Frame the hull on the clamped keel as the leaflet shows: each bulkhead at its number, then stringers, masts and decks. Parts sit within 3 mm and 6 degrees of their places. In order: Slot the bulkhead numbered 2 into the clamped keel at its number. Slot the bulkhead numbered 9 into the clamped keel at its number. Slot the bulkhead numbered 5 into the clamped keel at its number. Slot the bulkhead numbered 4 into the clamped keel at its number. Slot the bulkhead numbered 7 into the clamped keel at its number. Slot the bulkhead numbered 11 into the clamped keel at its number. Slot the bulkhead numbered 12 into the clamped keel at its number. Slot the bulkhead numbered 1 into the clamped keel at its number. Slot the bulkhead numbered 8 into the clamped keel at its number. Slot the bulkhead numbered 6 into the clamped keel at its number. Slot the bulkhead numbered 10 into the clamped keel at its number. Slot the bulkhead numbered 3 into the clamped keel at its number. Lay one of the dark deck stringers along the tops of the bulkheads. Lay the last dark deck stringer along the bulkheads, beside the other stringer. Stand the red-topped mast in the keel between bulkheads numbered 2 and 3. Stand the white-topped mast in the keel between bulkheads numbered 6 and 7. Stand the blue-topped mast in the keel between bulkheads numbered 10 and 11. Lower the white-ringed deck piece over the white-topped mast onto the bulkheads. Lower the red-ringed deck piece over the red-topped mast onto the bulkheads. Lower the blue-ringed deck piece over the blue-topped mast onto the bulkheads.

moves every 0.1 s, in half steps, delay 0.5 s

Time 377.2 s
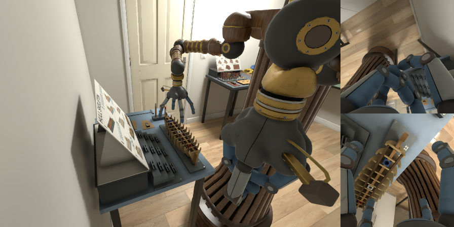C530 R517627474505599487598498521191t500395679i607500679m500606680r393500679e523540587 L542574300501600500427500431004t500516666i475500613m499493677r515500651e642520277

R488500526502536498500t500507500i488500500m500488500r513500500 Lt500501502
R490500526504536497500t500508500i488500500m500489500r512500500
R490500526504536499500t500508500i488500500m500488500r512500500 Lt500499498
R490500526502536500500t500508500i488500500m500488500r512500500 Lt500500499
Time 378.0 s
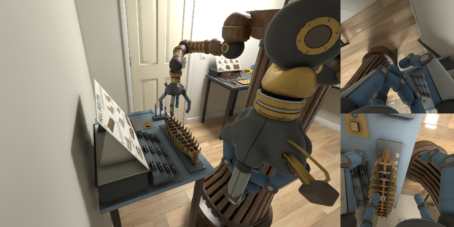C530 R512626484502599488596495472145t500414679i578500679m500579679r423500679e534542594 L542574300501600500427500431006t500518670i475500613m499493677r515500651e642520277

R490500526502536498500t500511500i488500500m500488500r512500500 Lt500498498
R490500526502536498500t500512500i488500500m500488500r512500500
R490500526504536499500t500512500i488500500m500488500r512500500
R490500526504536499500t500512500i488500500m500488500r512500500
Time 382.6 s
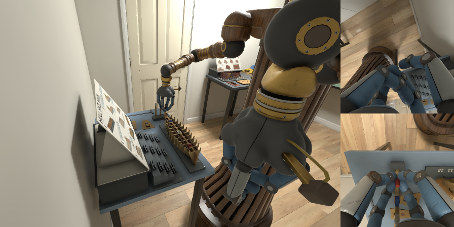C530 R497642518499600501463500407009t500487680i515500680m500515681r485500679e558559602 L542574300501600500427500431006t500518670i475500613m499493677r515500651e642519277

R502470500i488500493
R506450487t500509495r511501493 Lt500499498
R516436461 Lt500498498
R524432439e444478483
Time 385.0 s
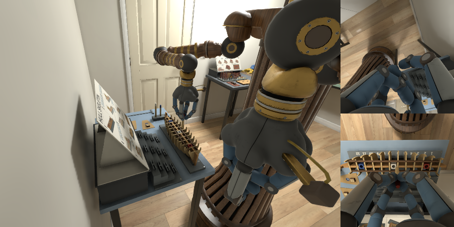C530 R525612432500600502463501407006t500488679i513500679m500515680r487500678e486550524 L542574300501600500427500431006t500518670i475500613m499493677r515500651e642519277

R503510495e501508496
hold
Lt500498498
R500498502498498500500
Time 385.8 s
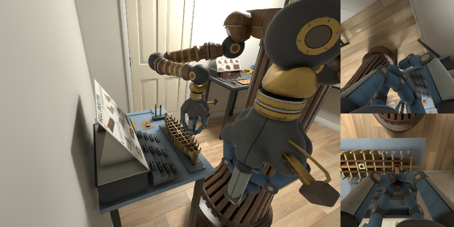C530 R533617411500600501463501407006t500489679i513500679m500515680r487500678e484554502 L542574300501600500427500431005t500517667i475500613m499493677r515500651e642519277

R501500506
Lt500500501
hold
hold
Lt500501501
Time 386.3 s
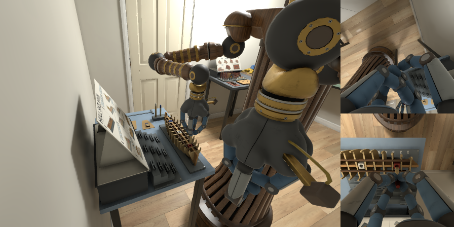C530 R533617411500600500463500407006t500489679i513500679m500515680r487500678e484554503 L542574300501600500427500431004t500516665i475500613m499493677r515500651e642519277

R503504504498500498500 Lt500501501
R503510506496500499500 Lt500501502
R501510506496502501500
R501510504496502501500 Lt500501502
R500510502 Lt500501502
R501510504 Lt500501502
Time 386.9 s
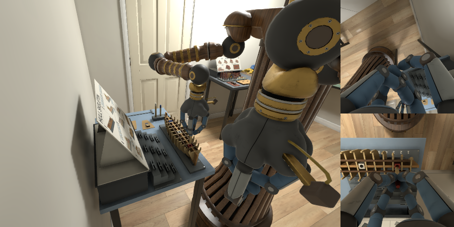C530 R533617412500600500463500407006t500489679i513500679m500515680r487500678e484555504 L542574300501600500427500431004t500516666i475500613m499493677r515500651e642519277

R501510504
R502510502 Lt500499498
R502510502 Lt500500499
R502510502 Lt500500499
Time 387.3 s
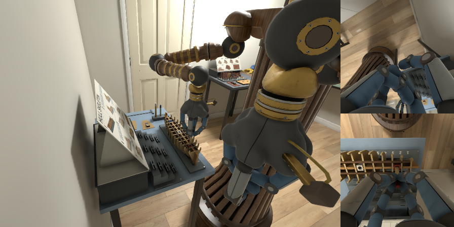C530 R533620412501600497463498407006t500489679i513500679m500515680r487500678e485557506 L542574300501600500427500431005t500518668i475500613m499493677r515500651e642519277

R501510504 Lt500500498
R501510504
R500510502 Lt500499498
R500510502t500508496m500484491r511502494 Lt500498498
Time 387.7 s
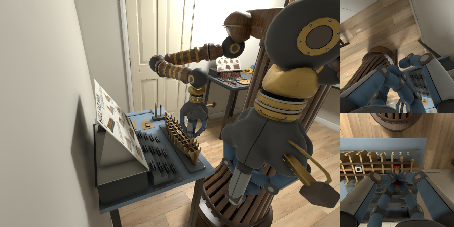C530 R533622412501600497463498407006t500489679i513500679m500515680r487500678e485558506 L542574300501600500427500431006t500518669i475500613m499493677r515500651e642519277

R503510504
R503510504
hold
hold
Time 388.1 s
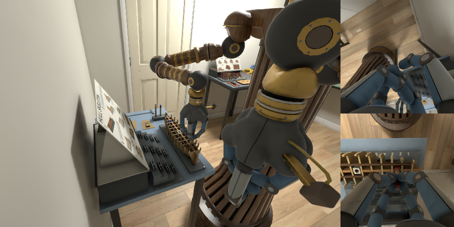C530 R533625412501600497463498407006t500489679i513500679m500515680r487500678e485560507 L542574300501600500427500431006t500518667i475500613m499493677r515500651e642519277

hold
Rt500505497i493501496m500490494r507501496
R500500502t500501499i499500499m500498499r501500499 Lt500501501
Rt500499500i501500500m500501500r499500500
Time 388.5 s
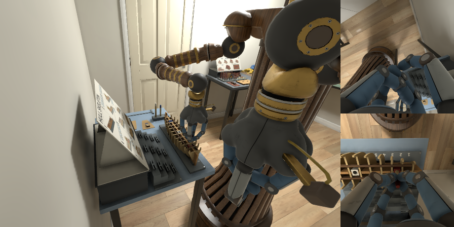C530 R533627412501600497463498407006t500489679i513500679m500515680r486500679e486561507 L542574300501600500427500431004t500516665i475500613m499493677r515500651e642519277

Rt500498500i501500500m500501500r499500500
Rt500498500i502500500m500502500r498500500 Lt500500501
Rt500497500i502500500m500502500r497500500 Lt500500501
Rt500492500i507500500m500506499r493500500 Lt500501502
hold
Ri505500500m500504499r496500500 Lt500501502
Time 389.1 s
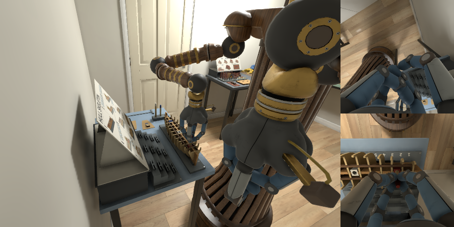C530 R533627412501600497463498407011t500486679i515500679m500517680r485500679e486561507 L542574300501600500427500431004t500516666i475500613m499493677r515500651e642519277

Rm500501500 Lt500501502
Lt500501502
hold
R501492504 Lt500499498
R501474504 Lt500501499
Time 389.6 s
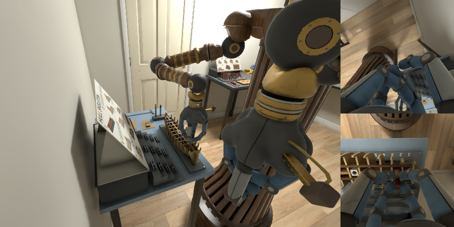C530 R533627412501600497463498407023t500479679i521500679m500522679r479500679e486561507 L542574300501600500427500431005t500517668i475500613m499493677r515500651e642519277

R494460515e494476511 Lt500501499
R481458542e496468545 Lt500500498
R465468567e502472583
R456482585 Lt500498498
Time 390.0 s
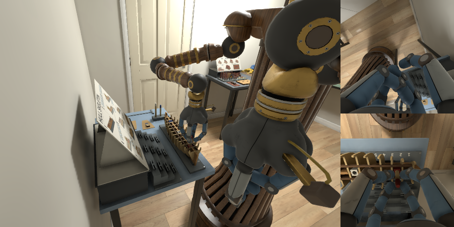C530 R533627412501600497463498407024t500478679i522500679m500522679r478500679e486561507 L542574300501600500427500431006t500518670i475500613m499493677r515500651e642519277

R451494594502498500500 Lt500498498
R451498594 Lt500498498
R451498592e535482610
R451498592e541476607
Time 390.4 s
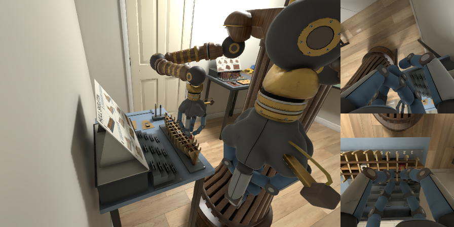C530 R529619420500600497463497407024t500478679i522500679m500522679r478500679e485555517 L542574300501600500427501431006t500518667i475500613m499493677r515500651e642519277

R451496594
R451496594
R451498594
R451498594504500501500 Lt500501501
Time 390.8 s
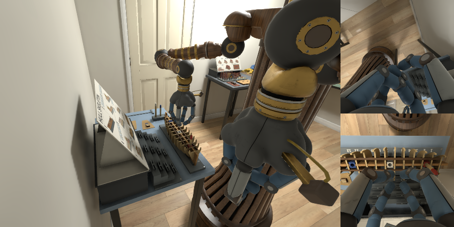C530 R518618440501600497464498407024t500478679i522500679m500522679r478500679e492552543 L542574300501600500427500431004t500516665i475500613m499493677r515500651e642519277

R451498592e558476577
R451498592e561476571 Lt500501501
R451498592e562478567 Lt500500501
R451496592e561480559 Lt500500501
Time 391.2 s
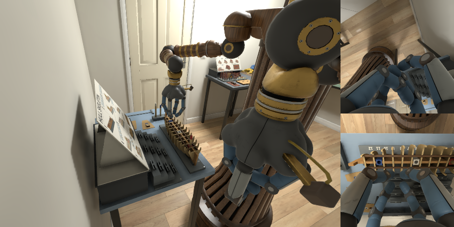C530 R507618460501600497464498407024t500478679i522500679m500522679r478500679e505548566 L542574300501600500427500431003t500516665i475500613m499493677r515500651e642519277

R451496592e557480549 Lt500501502
R451498592
R453498591502500502500 Lt500501502
R456500587 Lt500501502
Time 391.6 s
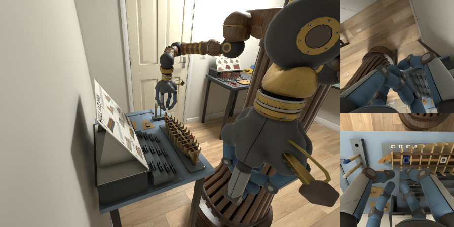C530 R496617480500600499464499407024t500478679i522500679m500522679r478500679e520544583 L542574300501600500427500431004t500516666i475500613m499493677r515500651e642519277

R463508569 Lt500501502
R478522540e511504504
R494528513e497506496 Lt500499498
R500516502 Lt500500499
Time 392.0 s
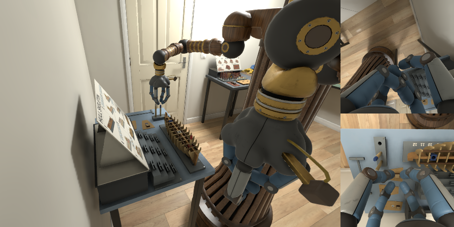C530 R485617501500600499464499407024t500478679i522500679m500522679r478500679e533540594 L542574300501600500427500431005t500517668i475500613m499493677r515500651e642519277

Lt500500499
Lt500500498
hold
Lt500499498
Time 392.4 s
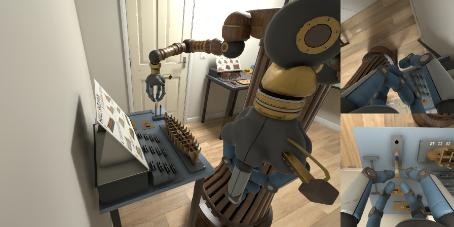C530 R479621511500600499464499407024t500478679i522500679m500522679r478500679e538541597 L542574300501600500427500431006t500518670i475500613m499493677r515500651e642519277

Lt500498498
R504500497
hold
hold
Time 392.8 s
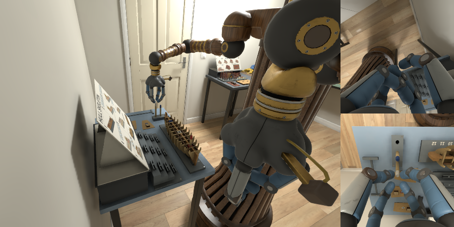C530 R479622511500600499464499407024t500478679i522500679m500522679r478500679e538541597 L542574300501600500427500431005t500518667i475500613m499493677r515500651e642519277

R502498500
hold
hold
R502508502 Lt500501501
R502520502502502500500
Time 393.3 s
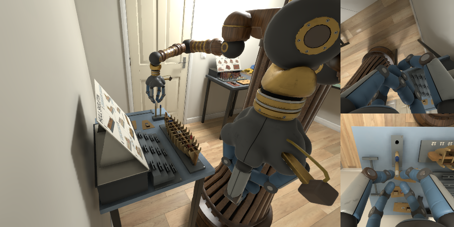C530 R479622510500600499464499407024t500478679i522500679m500522679r478500679e538541597 L542574300501600500427500431003t500516665i475500613m499493677r515500651e642519277

R502530500
R502536500 Lt500501501
R502534502
R502526502 Lt500501502
R502514502
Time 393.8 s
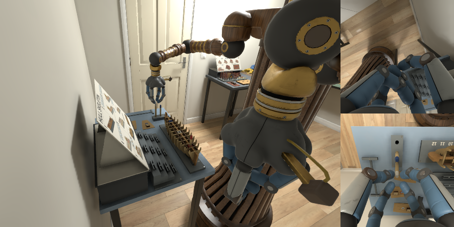C530 R479624510500600500463500407024t500478679i522500679m500522679r478500679e538542596 L542574300501600500427500431004t500516666i475500613m499493677r515500651e642519277

Lt500501502
Lt500501502
Lt500501502
Rt500503500i498500500m500497500r501500500 Lt500500501
